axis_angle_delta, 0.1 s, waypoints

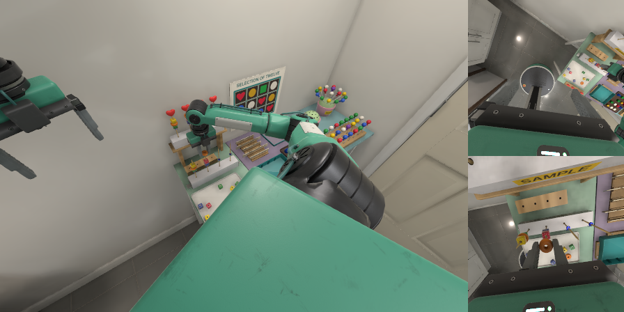R 525 -417 191, 0 0 -100, -36 -93 0, 28. L 498 -58 526, 0 0 -100, 0 -100 0, 110. Camera 103 -66 775, 39 -53 -75, -80 -59 0

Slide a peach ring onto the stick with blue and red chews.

right position: 0.0 -0.1 -4.1; rotation: -0.05 -0.18 -0.98 0.6; gripper: 2.6
left position: -0.1 0.0 -0.1; rotation: -0.64 -0.73 -0.24 0.1
